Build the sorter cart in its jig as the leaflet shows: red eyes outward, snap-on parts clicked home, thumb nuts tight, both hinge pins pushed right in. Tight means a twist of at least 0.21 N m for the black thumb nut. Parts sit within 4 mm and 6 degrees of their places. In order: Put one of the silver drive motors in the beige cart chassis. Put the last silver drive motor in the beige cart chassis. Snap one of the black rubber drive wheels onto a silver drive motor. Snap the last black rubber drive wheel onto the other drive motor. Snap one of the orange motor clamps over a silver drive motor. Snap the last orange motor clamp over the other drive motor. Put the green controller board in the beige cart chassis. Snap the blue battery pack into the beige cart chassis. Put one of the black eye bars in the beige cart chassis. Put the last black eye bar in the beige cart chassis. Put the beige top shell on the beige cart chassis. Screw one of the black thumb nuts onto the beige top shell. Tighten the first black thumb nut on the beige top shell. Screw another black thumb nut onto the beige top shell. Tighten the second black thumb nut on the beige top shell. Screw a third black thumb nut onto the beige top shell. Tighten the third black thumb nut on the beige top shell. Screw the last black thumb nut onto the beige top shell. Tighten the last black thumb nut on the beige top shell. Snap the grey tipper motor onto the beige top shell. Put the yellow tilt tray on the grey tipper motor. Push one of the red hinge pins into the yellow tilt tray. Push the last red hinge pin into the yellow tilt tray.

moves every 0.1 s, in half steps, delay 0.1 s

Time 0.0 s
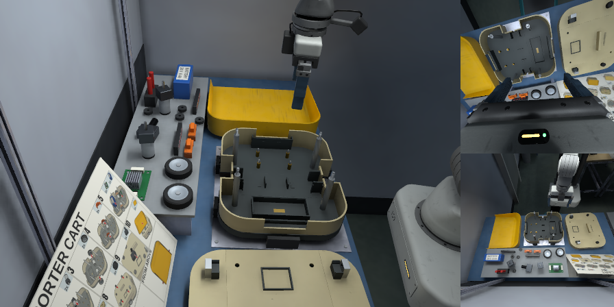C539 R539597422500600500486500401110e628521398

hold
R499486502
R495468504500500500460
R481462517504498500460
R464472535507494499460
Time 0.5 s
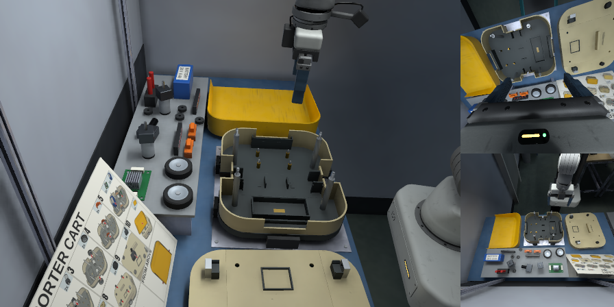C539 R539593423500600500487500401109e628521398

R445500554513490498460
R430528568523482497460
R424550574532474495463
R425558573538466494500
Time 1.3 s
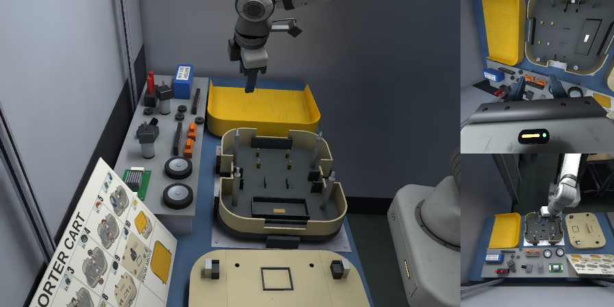C539 R513607449501591541527539412050e601528404

R438554557543446480500
R440554558540446477500
R441554556540446474500
R440556554538444473500
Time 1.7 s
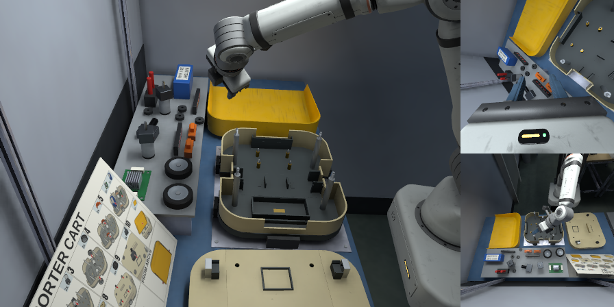C539 R500618461494576565562554443050e589534405

R440554551536444472500
R442554550535444469500
R442554550532444467500
R442554550531444465500
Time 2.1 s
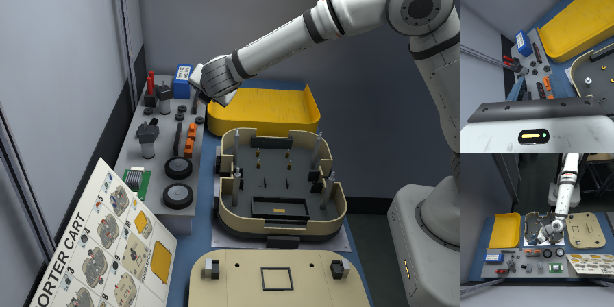C539 R488629472480561577588546486050e577542409

R442556550531444465500
R440558551528446465500
R437562556525450468500
R433566563522454469500
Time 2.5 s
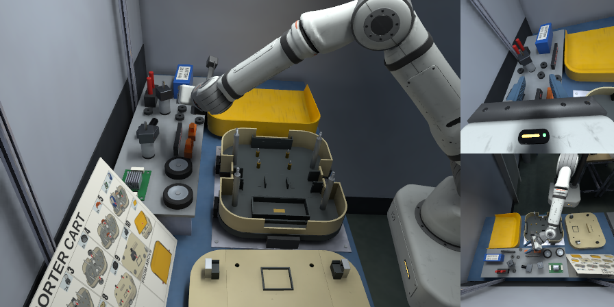C539 R475641483464552578593521529050e568552415

R435568567519462474500
R439564569512472482500
R450552561508482490500
R463536546505490496500
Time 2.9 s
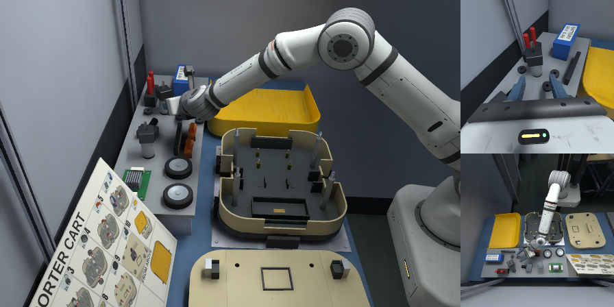C539 R462655497455550574586502551050e559567425

R480520528
R491506511
R499500502500500500500
hold
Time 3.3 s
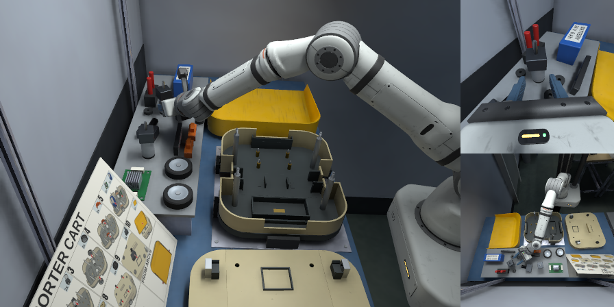C539 R458659502453550573584500554050e556575430

hold
R499500502
R492508514
R484518528
R482524536497500501500
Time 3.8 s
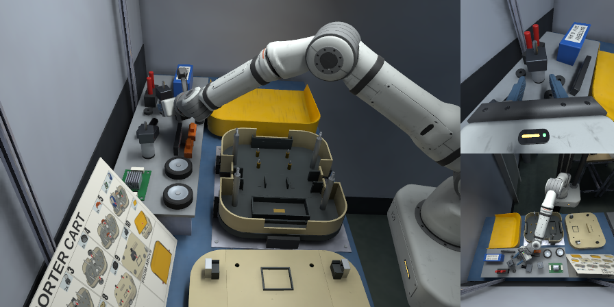C539 R458659503453550573584500554050e555576430

R481524535
R482520531
R484518525
R489510515
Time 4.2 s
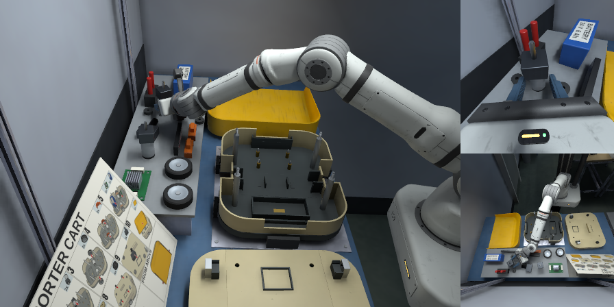C539 R454664510453551573584501554050e553585434

R497502505
hold
hold
R499502502500500500460
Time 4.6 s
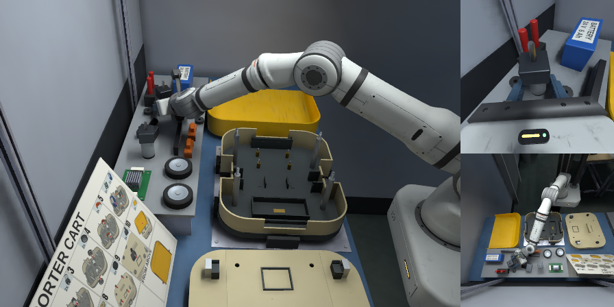C539 R453665512453550573584501554050e552588435

R499502502500500500460
R499500502500500500460
R500498500500500500460
R500500500500500500461
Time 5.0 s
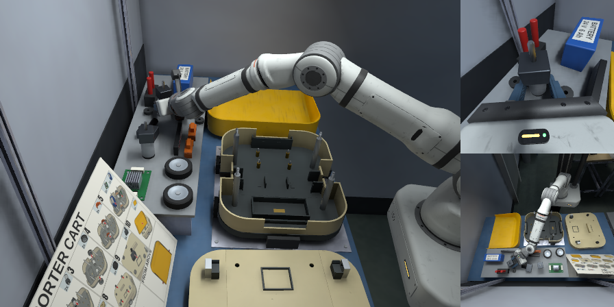C539 R452666512453551573584501554039e552588436

hold
hold
R501496498
R501478498
R504454497499500502500
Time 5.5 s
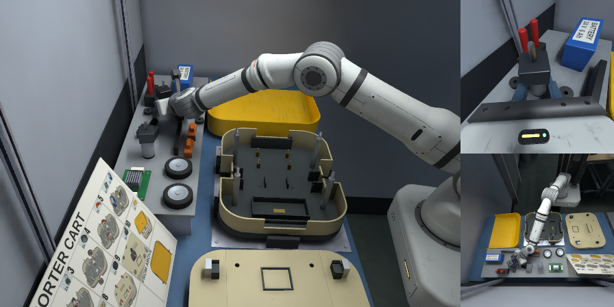C539 R452666512453551573584501554035e552588436

R518428487494502506500
R536420472487504511500
R558430454474510518500
R576450442462514522500
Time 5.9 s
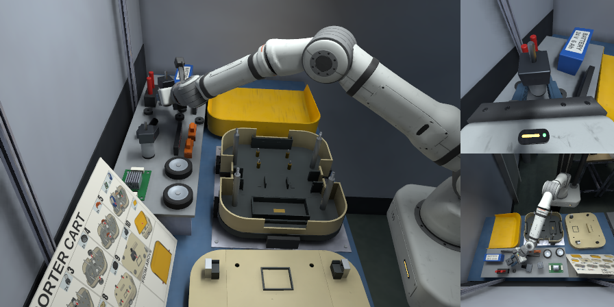C539 R456654510452552571585506553035e557577434

R582470438453520527500
R578482438448526531500
R572492441445530533500
R569496442445532533500
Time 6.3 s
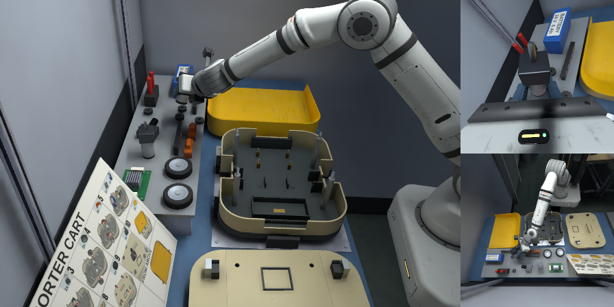C539 R471647497450563560587537534035e569556429

R566498447446532532500
R559500452450530527500
R546502462462524520500
R533502473474518513500
